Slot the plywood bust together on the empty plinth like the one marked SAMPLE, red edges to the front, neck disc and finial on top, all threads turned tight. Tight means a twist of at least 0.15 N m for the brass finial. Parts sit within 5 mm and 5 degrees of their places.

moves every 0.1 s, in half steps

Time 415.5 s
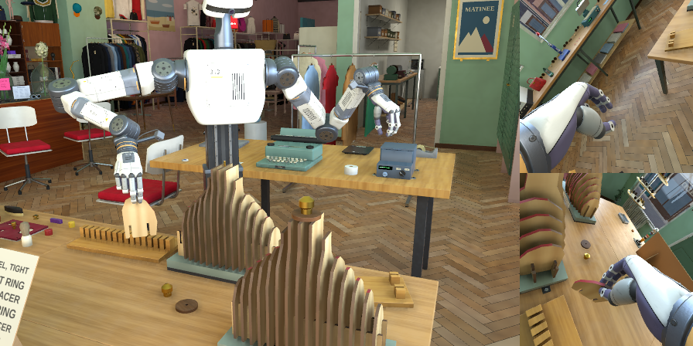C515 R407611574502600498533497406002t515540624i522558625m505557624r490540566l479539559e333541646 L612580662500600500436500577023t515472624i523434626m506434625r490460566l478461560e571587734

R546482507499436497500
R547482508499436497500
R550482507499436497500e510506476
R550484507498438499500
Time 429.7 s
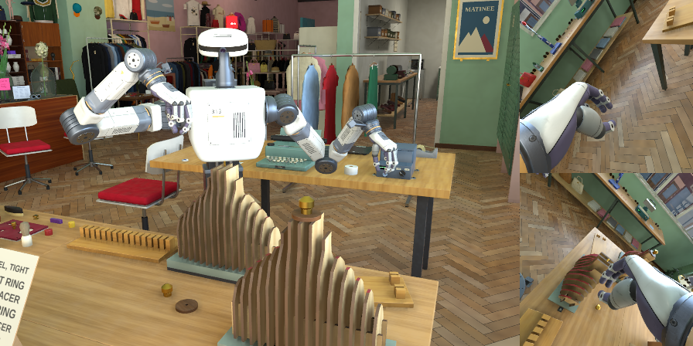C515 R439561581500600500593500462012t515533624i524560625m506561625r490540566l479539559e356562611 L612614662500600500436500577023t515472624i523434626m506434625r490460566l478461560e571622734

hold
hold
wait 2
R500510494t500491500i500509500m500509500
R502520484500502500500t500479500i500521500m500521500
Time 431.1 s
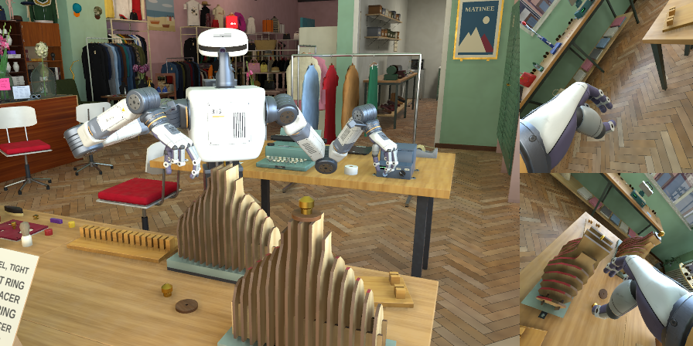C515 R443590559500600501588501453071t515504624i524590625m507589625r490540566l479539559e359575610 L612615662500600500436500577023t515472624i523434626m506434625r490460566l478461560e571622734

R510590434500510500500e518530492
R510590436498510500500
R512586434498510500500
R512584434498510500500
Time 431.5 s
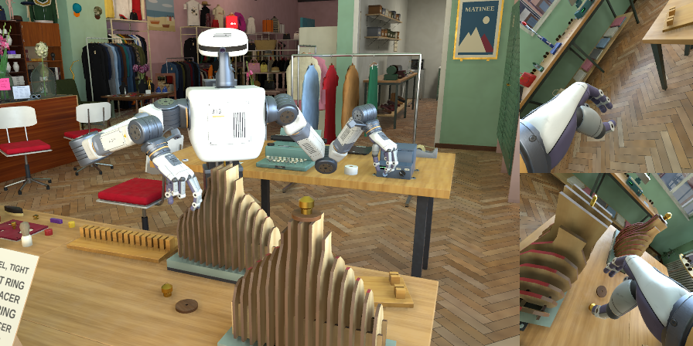C515 R445608546500600501585501447071t515504624i524590625m507589625r490540566l479539559e363581608 L612615662500600500436500577023t515472624i523434626m506434625r490460566l478461560e571622734

R512578434498510498500
R510574436498508500500
R510566438498508500500
R510562440498508500500
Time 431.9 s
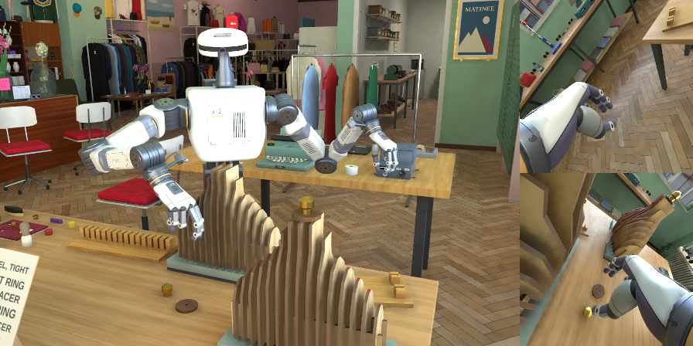C515 R447623533500600501581501442071t515504624i524590625m507589625r490540566l479539559e371587604 L612615662500600500436500577023t515472624i523434626m506434625r490460566l478461560e571622734

R510560440498508500500
R508560440498506500500
R508564448500506500500
R508568456
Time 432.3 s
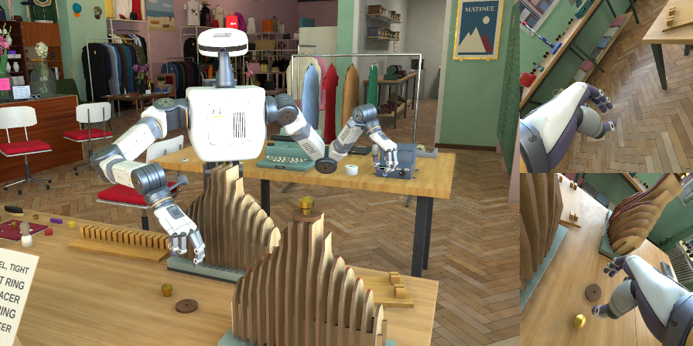C515 R448636521500600501579501438071t515504624i524590625m507589625r490540566l479539559e381591601 L612615662500600500436500577023t515472624i523434626m506434625r490460566l478461560e571622734

R506568468498504500500
R504566478e528518498
R500552490
R500536496
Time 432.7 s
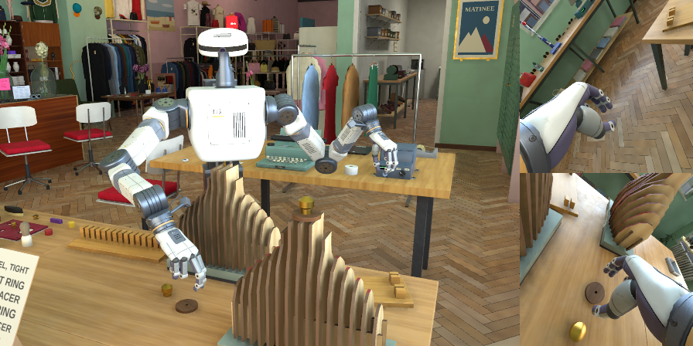C515 R449649516500600500577500437071t515504624i524590625m507589625r490540566l479539559e388595600 L612615662500600500436500577023t515472624i523434626m506434625r490460566l478461560e571622734

R500516500
hold
hold
R500500500
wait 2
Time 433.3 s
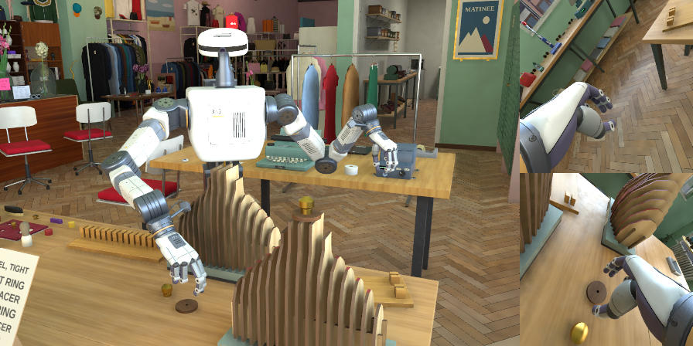C515 R449651516500600500577500437071t515504624i524590625m507589625r490540566l479539559e389596600 L612615662500600500436500577023t515472624i523434626m506434625r490460566l478461560e571622734

R500516488
R500532478500502498500
R502540480
R502540488
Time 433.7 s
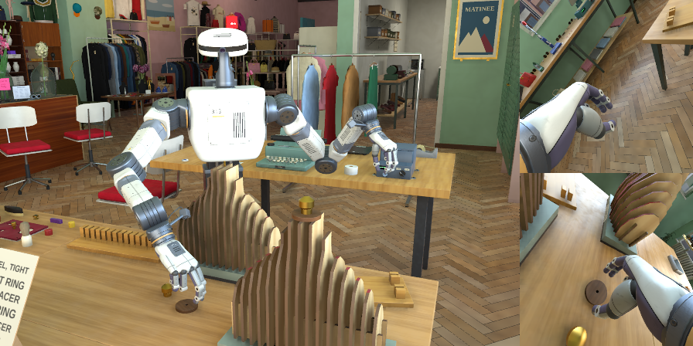C515 R449656513501600500577500436071t515504624i524590625m507589625r490540566l479539559e394597599 L612615662500600500436500577023t515472624i523434626m506434625r490460566l478461560e571622734

R500538494
R498534498
R500522500
R500508500498500500500
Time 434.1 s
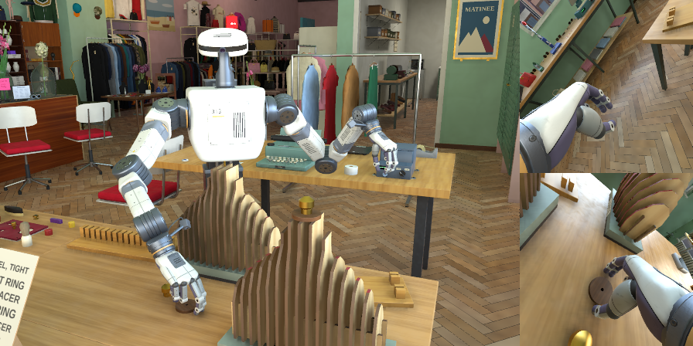C515 R449662512501600500577499436071t515504624i524590625m507589625r490540566l479539559e397599600 L612615662500600500436500577023t515472624i523434626m506434625r490460566l478461560e571622734

hold
Rm500501500
hold
R500502500
R500504500
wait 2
R500506500t500506500i500494500m500495500
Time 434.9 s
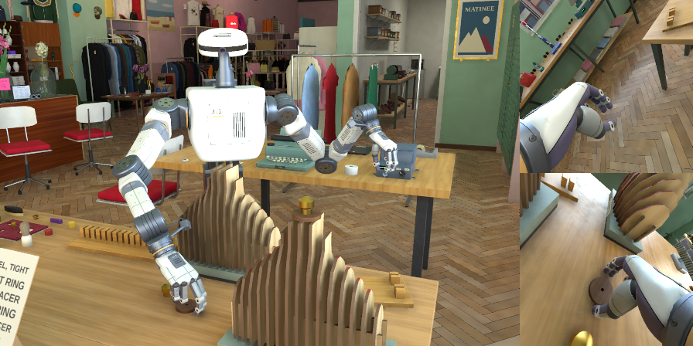C515 R449663513501600499577499436071t515504624i524590625m507589625r490540566l479539559e397600600 L612615662500600500436500577023t515472624i523434626m506434625r490460566l478461560e571622734

hold
Ri500494500
Rt500506500i500494500m500495500
Rt500506500i500494500m500495500
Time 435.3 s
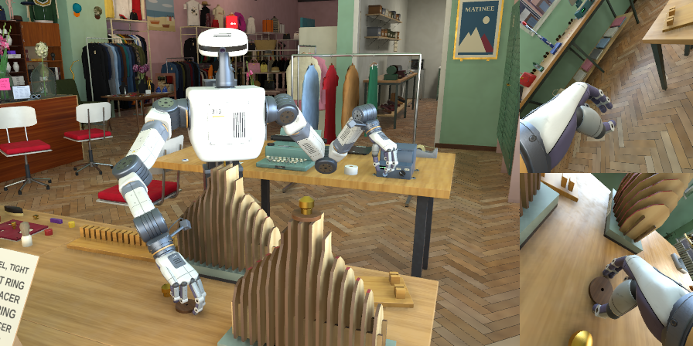C515 R449663513501600499577499436063t515506624i524583625m507585625r490540566l479539559e397600600 L612615662500600500436500577023t515472624i523434626m506434625r490460566l478461560e571622734

R500508500i500495500m500495500
Rt500506500i500495500m500495500
Rt500507500i500495500m500495500
Rm500495500
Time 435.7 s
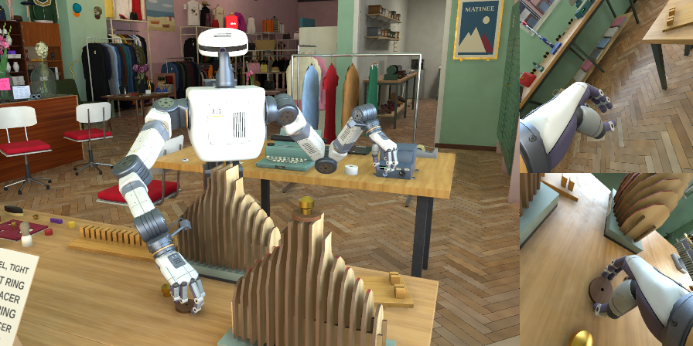C515 R449663513501600499577499436055t515508624i524577625m507580625r490540566l479539559e397600600 L612615662500600500436500577023t515472624i523434626m506434625r490460566l478461560e571622734

Rt500502500i500501500m500495500
Rm500495500
R500506500m500495500
Rt500505500i499499500m500499500
Rt501510500i499496500m500498499r500500499
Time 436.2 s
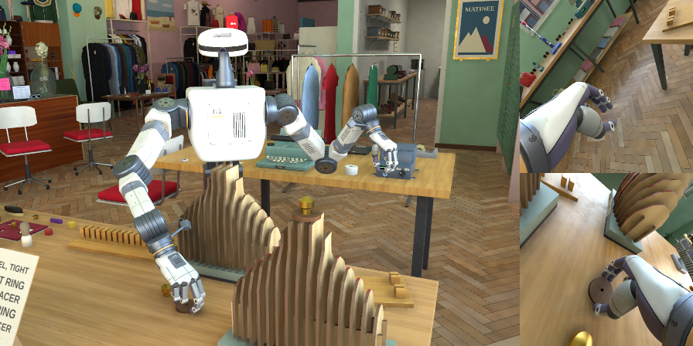C515 R449663512501600499577499436054t515508624i524577625m507575625r490540566l479539559e397600600 L612615662500600500436500577023t515472624i523434626m506434625r490460566l478461560e571622734

R500508502t501514500i499494500m500497499r500500497l500500497
Rt501515500m500495499l501500497
Rt501515499i500494499m500494499r500500497
Rr500500497l501501497
Ri500493499
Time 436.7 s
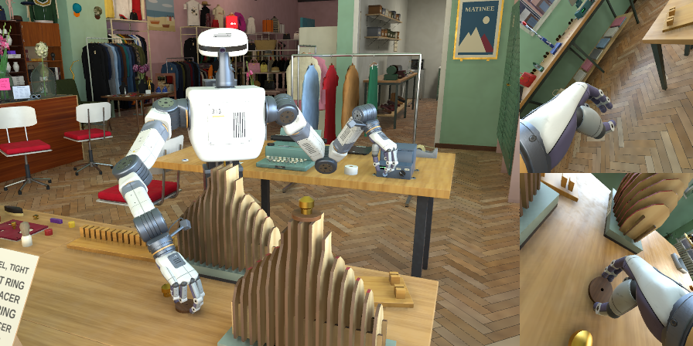C515 R449662513501600499577499436051t515509624i524576625m507575625r490540561l479539555e397600600 L612614662500600500436500577023t515472624i523434626m506434625r490460566l478461560e571622734

Ri499494499r500500497l500500498
Rr500500497l500500498
hold
hold
R500494500r499501498l500501499
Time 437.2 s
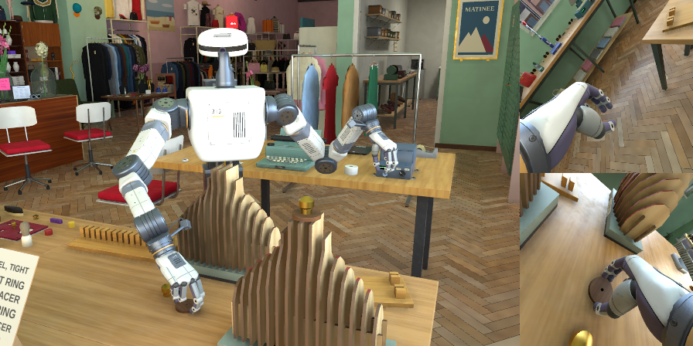C515 R449663513501600499577499436051t515509624i524575625m507575625r491540558l479540553e397600600 L612614662500600500436500577023t515472624i523434626m506434625r490460566l478461560e571622734

R500482500
R498460504
R496440512r500502499l500501499
R490426528
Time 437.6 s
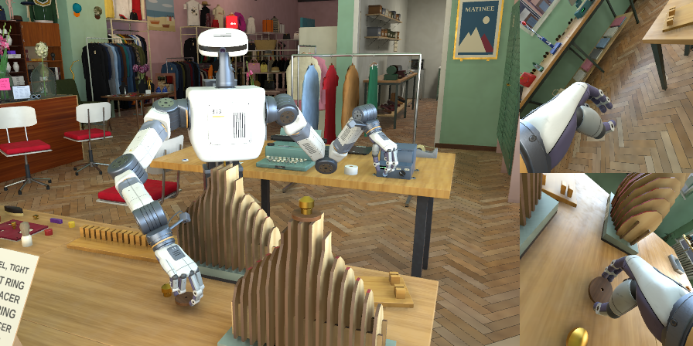C515 R449656514501600499577499436051t515510624i523576625m507575625r490541557l478541552e392598600 L612615662500600500436500577023t515472624i523434626m506434625r490460566l478461560e571622734

R484424542
R480426556
R480424564
R484420564e430470522
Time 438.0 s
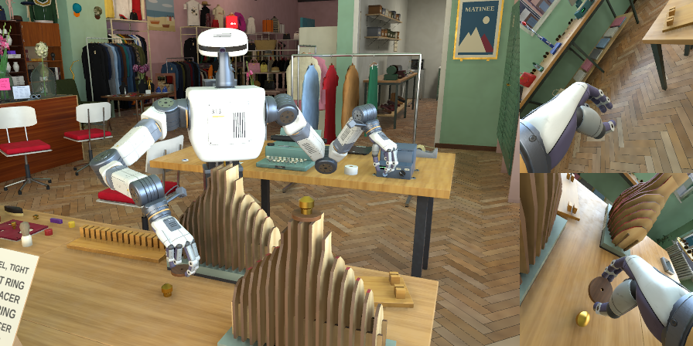C515 R445640524501600499577499436051t515510624i523576625m507575625r490542556l478541551e377594604 L612614662500600500436500577023t515472624i523434626m506434625r490460566l478461560e571622734

R492416560
R500410554
R508408546
R516402536
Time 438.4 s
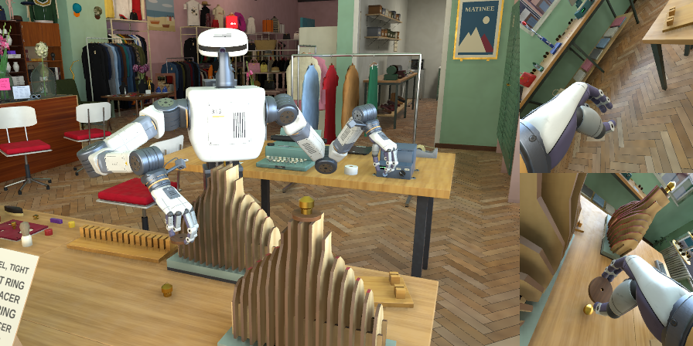C515 R445623535501600499577499436051t515510624i523576625m507575625r490542556l478541551e368588607 L612614662500600500436500577023t515472624i523434626m506434625r490460566l478461560e571622734

R522398532502498498500
R526396528
R530394524
R532394522e524452474
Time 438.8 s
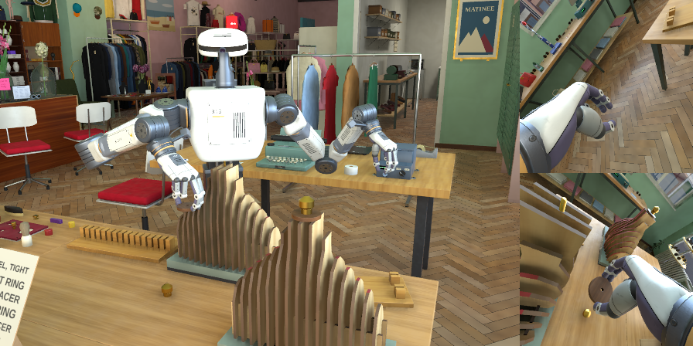C515 R450602541502600499577498436051t515510624i523576625m507575625r490542556l478541551e369581604 L612614662500600500436500577023t515472624i523434626m506434625r490460566l478461560e571622734

R534396522e526446474
R532398522
R532404524
R534414526
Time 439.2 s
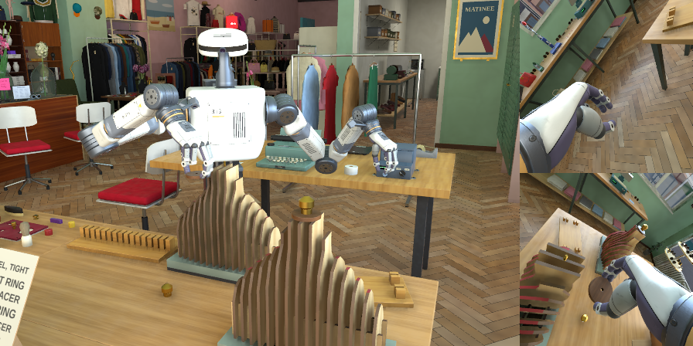C515 R456581546502600499577498437051t515510624i523576625m507575625r490542556l478541551e374571599 L612615662500600500436500577023t515472624i523434626m506434625r490460566l478461560e571622734

R538426530
R540446534
R540466538
R542488540
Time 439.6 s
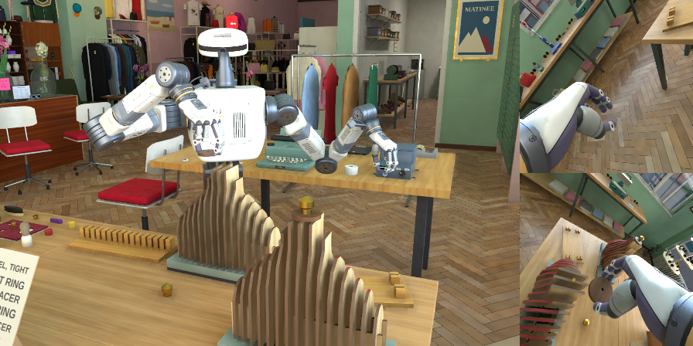C515 R464570552502600499577498437051t515510624i523576625m507575625r490542556l478541551e380565596 L612615662500600500436500577023t515472624i523434626m506434625r490460566l478461560e571622734

R542504542
R538520540
R532528532
R520528520
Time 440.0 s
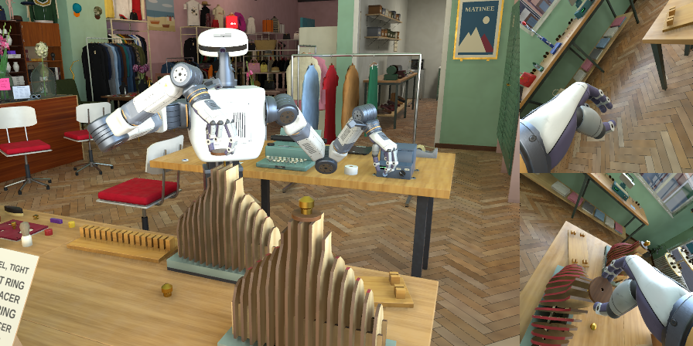C515 R472572560501600499577498437051t515510624i523576625m507575625r490542556l478541551e383566595 L612615662500600500436500577023t515472624i523434626m506434625r490460566l478461560e571622734

R510522512
R504514506
hold
hold
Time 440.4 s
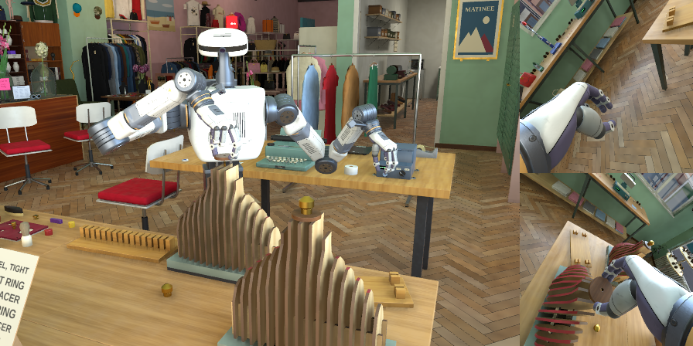C515 R473575562502600499577498437051t515510624i523576625m507575625r490542556l478541551e383568595 L612615662500600500436500577023t515472624i523434626m506434625r490460566l478461560e571622734

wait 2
R498502500
R498506500
R500510500
R500512500
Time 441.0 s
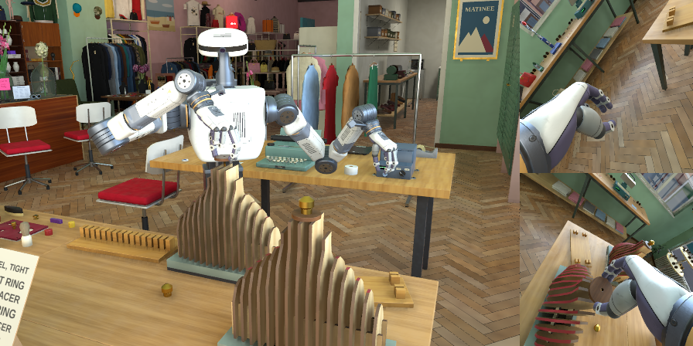C515 R473576562502600499577498437051t515510624i523576625m507575625r490542556l478541551e383568595 L612615662500600500436500577023t515472624i523434626m506434625r490460566l478461560e571622734

R500512500
R500514500
R500512500
R500512500
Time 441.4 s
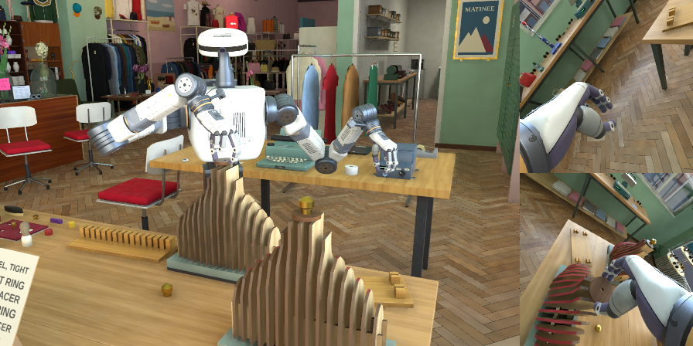C515 R473579562502600499577498437051t515510624i523576625m507575625r490542556l478541551e383570595 L612615662500600500436500577023t515472624i523434626m506434625r490460566l478461560e571622734

R500512500
R500512502
R500510500
R500506500
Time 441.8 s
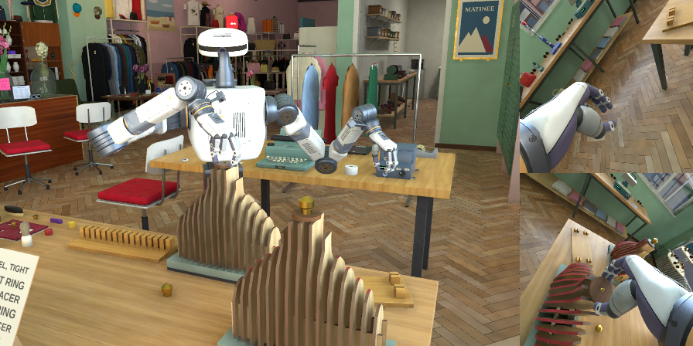C515 R473581562502600499577498437051t515510624i523576625m507575625r490542556l478541551e382571596 L612615662500600500436500577023t515472624i523434626m506434625r490460566l478461560e571622734

hold
hold
R500494500t501509500i500496500m500497500
R500486500t500501500i500499500m500499500
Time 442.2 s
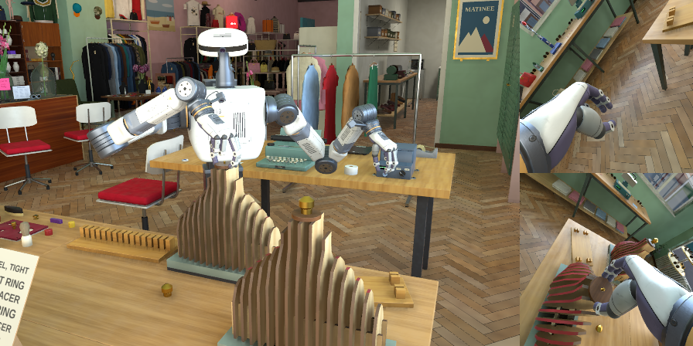C515 R473581562502600499577498437051t515510624i524576625m507575625r490542556l478541551e382571596 L612615662500600500436500577023t515472624i523434626m506434625r490460566l478461560e571622734

R498472498t500498500i500502500m500502500
R494466494500498500500t500496500i500504500m500504500e500476498
R488474488500494500500t500493500i500510500m500511500r500499501l500499501
R480494482500490500500t500490500i500515500m500516500r500497503l501498503
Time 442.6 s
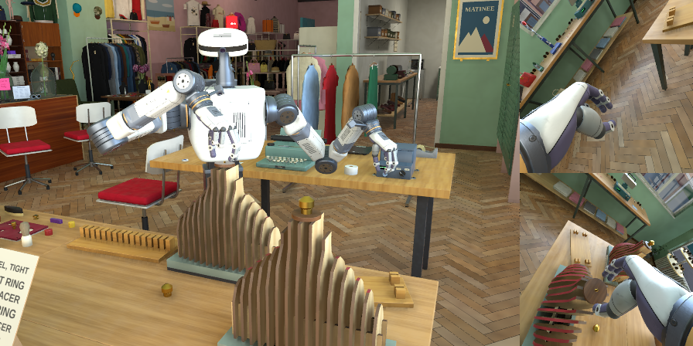C515 R472576561501600499578498438060t515505624i524581626m507580626r490542556l478541551e382567595 L612615662500600500436500577023t515472624i523434626m506434625r490460566l478461560e571622734

R468524474500486500500t500495500r500499506l501498505
R458548466500482500500r500499505l500499503
R452572460500478500500l500500502
R448584458500474502500r500500502l500500502
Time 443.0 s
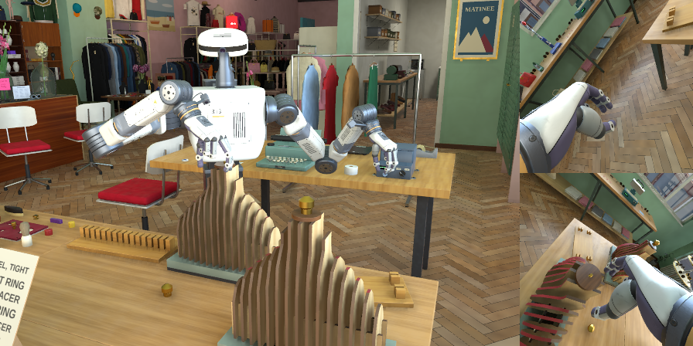C515 R465584554501600500585498448078t515500624i524593625m507593625r490540562l478539556e377573598 L612615662500600500436500577023t515472624i523434626m506434625r490460566l478461560e571622734

R446590460500474502500r500500502
R446590462500474500500r500500502
R448588462500476500500r500500502l500500502
R450586462500480500500r500500502
